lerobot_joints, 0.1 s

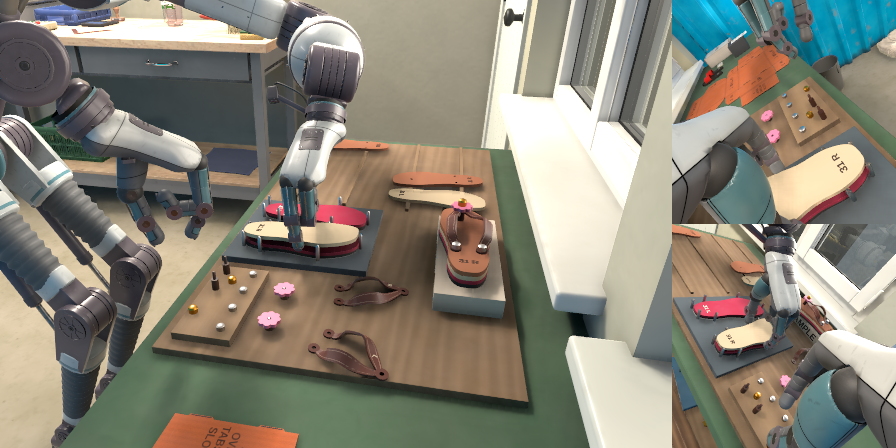R joints 80 93 -66 131 -105 41 -170, 533 -369 135, -1 0 -100, 85 53 0, 12, tips 22 35 153, 23 81 155, 8 55 93. L joints 97 20 -83 94 80 -55 -18, 654 -187 58, 0 -1 -100, -5 100 -1, 38, tips 22 -17 154, 21 -98 155, 9 -55 84. Torso joints 412. Base. Camera 880 -910 464, -21 86 -47, 97 23 0
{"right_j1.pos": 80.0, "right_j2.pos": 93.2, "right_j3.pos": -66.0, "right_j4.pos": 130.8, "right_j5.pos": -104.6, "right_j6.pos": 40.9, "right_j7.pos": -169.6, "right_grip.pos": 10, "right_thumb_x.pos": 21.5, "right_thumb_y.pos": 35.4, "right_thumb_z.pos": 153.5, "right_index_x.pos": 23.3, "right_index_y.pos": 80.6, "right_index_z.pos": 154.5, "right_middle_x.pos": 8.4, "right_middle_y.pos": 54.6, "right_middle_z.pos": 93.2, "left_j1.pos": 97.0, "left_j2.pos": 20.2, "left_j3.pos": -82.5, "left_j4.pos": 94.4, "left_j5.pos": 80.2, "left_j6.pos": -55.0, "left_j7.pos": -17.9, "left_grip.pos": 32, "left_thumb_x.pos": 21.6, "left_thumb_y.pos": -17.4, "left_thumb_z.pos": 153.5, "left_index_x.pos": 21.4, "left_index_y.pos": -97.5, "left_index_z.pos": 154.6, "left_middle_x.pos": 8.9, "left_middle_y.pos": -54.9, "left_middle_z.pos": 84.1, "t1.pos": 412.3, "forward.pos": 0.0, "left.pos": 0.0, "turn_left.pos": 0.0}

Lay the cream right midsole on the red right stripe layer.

{"right_j1.pos": 79.9, "right_j2.pos": 93.1, "right_j3.pos": -66.1, "right_j4.pos": 130.7, "right_j5.pos": -104.8, "right_j6.pos": 40.7, "right_j7.pos": -169.6, "right_grip.pos": 10, "right_thumb_x.pos": 21.6, "right_thumb_y.pos": 35.1, "right_thumb_z.pos": 153.9, "right_index_x.pos": 23.2, "right_index_y.pos": 81.1, "right_index_z.pos": 154.6, "right_middle_x.pos": 8.2, "right_middle_y.pos": 54.6, "right_middle_z.pos": 93.5, "left_j1.pos": 96.6, "left_j2.pos": 20.1, "left_j3.pos": -83.3, "left_j4.pos": 93.8, "left_j5.pos": 80.0, "left_j6.pos": -54.0, "left_j7.pos": -18.4, "left_grip.pos": 19, "left_thumb_x.pos": 21.6, "left_thumb_y.pos": -21.0, "left_thumb_z.pos": 153.4, "left_index_x.pos": 22.2, "left_index_y.pos": -94.3, "left_index_z.pos": 154.4, "left_middle_x.pos": 8.8, "left_middle_y.pos": -54.9, "left_middle_z.pos": 84.0, "t1.pos": 413.9, "forward.pos": -0.1, "left.pos": 0.0, "turn_left.pos": 0.0}
